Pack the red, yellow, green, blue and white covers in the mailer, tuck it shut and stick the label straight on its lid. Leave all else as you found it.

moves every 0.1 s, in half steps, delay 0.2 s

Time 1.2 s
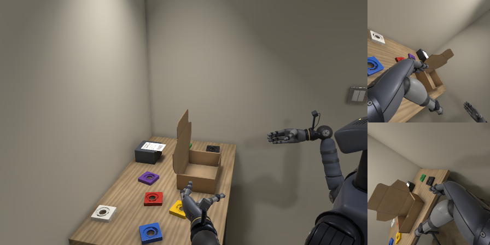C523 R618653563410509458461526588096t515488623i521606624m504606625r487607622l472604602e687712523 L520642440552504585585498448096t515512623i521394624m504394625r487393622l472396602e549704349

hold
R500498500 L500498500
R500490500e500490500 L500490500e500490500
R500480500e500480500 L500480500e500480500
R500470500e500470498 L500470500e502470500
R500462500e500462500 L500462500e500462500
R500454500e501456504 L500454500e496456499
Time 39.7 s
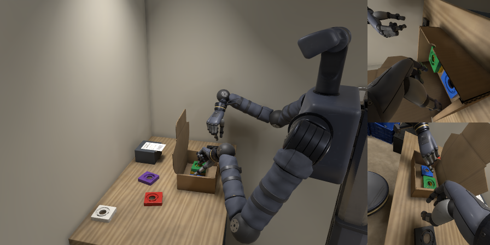C523 R547661582513599490438500422013t515527624i515566625m506543574r490540566l479539560e625639590 L518671525432572512481498402061t515505625i515401625m506457574r490460566l479461560e550664423

L494478456488488488500
L488480451488488486500
L482484442489488484500
L476488433489486482500
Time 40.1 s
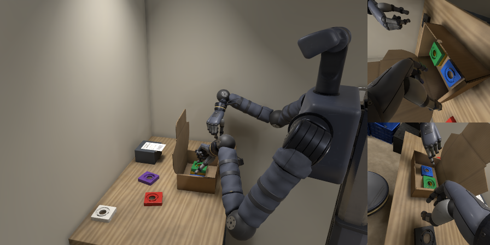C523 R547661582513599490438500422013t515527624i515566625m506543574r490540566l479539560e625639590 L517666516438578500489491401061t515505625i515401625m506457574r490460566l479461560e547662424

L467492425491488480500
L461496422495490481500
L451504422499492482500e496488442
L444508425501494482500e500488441
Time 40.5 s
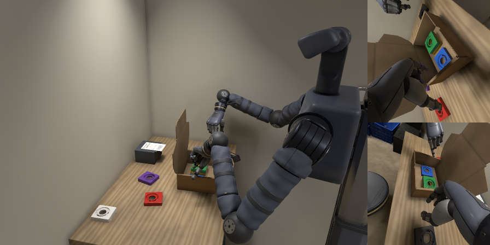C523 R547661582513599490438500422013t515527624i515566625m506543574r490540566l479539560e625639590 L511664500450586491496487401061t515505625i515401625m506457574r490460566l479461560e544659415

L441512433505496483500
L441516443509498485500
L439520455512500490500
L437520464514500492500
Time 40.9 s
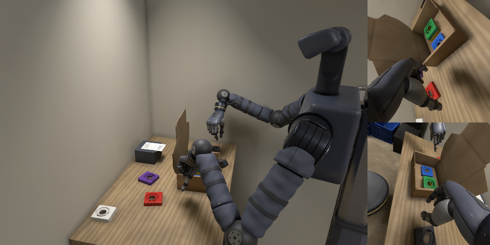C523 R547661582513599490438500422013t515527624i515566625m506543574r490540566l479539560e625639590 L499667485462592493497491400061t515505625i515401625m506457574r490460566l479461560e544656403

L439524477513502494500
L439526491513502498500
L442528508510500502500
L447528523507498505500
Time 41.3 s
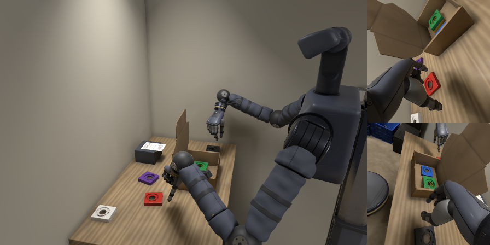C523 R547661582513599490438500422013t515527624i515566625m506543574r490540566l479539560e625639590 L486672480466594503496501400061t515505625i515401625m506457574r490460566l479461560e544655398

L459528537502496511500e495514542
L470524545498494512500
L482520545496492511500
L489518539494492509500
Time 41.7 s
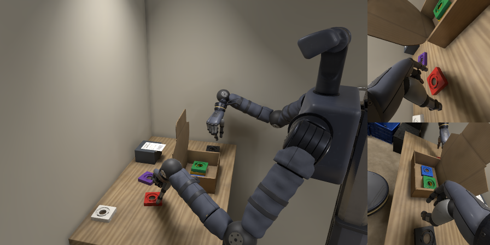C523 R547661582513599490438500422013t515527624i515566625m506543574r490540566l479539560e625639590 L476678487461592504498503400061t515505625i515401625m506457574r490460566l479461560e543657406

L495518526495494505500
L496512513497496504500
L499506504
L500502500
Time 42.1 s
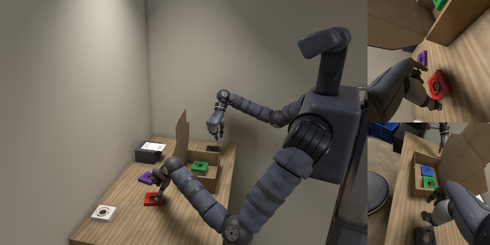C523 R547661582513599490438500422013t515527624i515566625m506543574r490540566l479539560e625639590 L474682493457590499503500400061t515505625i515401625m506457574r490460566l479461560e542658412

hold
hold
L498508500500498500500
L494518499
L490526500500498500500
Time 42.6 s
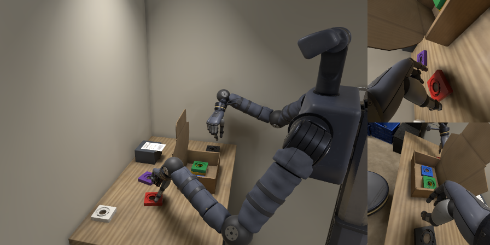C523 R547661582513599490438500422013t515527624i515566625m506543574r490540566l479539560e625639590 L474682493456590498504500400061t515505625i515401625m506457574r490460566l479461560e543658412

L486528501
L488526500500498500500
L492518501
L496510499
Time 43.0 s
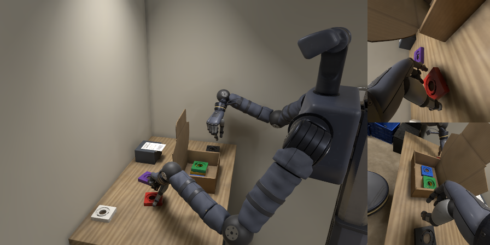C523 R547661582513599490438500422013t515527624i515566625m506543574r490540566l479539560e625639590 L471688493457590498505500400061t515505625i515401625m506457574r490460566l479461560e543659413

hold
hold
Lt500496500i500504500
Lt500489500i500512500
Lt500489500i500511500
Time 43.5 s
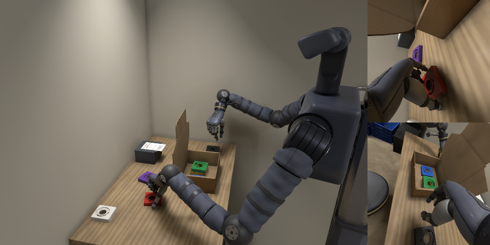C523 R547661582513599490438500422013t515527624i515566625m506543574r490540566l479539560e625639590 L471690493456590498505500400059t515504625i515402626m506457574r490460566l479461560e543659414

Lt500490500i500510500
Lt500498500i500502500l500500499
Lt500491501i501510501m500500498r500499498l500500498
Lt500482500i501518500m500500497r500500497l500500497
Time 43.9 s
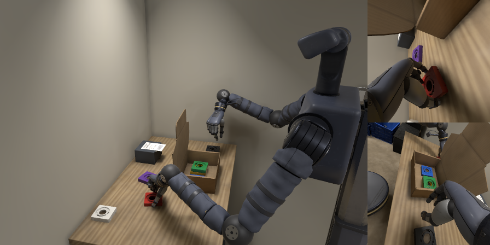C523 R547661582513599490438500422013t515527624i515566625m506543574r490540566l479539560e625639590 L471690493456590498505500400047t515496625i515411625m506457574r490460566l479461560e543659414

Lt500481500i501519500m500500497r500500497
Lt501480499i501520499m500500497r500500497l501499497
Lm500500497r500500497
Lm500500497r500500497l501499498
Lm500500497r500500497l500500498
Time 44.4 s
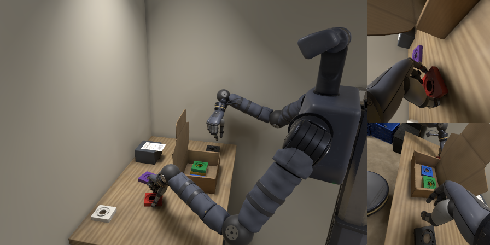C523 R547661582513599490438500422013t515527624i515566625m506543574r490540566l479539560e625639590 L471690493456590498505500400046t515495625i515412626m506457569r490460561l479460555e543659414

hold
L500498500m500500497r500499497l500500498
L500486498
L505472493502502498500
L519462475507508497500m500499498r500499499l500499499
L536458458509512494500
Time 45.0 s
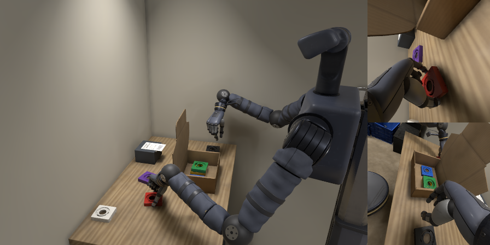C523 R547661582513599490438500422013t515527624i515566625m506543574r490540566l479539560e625639590 L471688493457590498505500400046t515495625i515412626m506457564r490459557l479460552e543658413

L555456453511516494500
L570458460511516496500m500499500r499498499e533498439
L579462480508514499500e537502454
L579464500504510503500e530504469
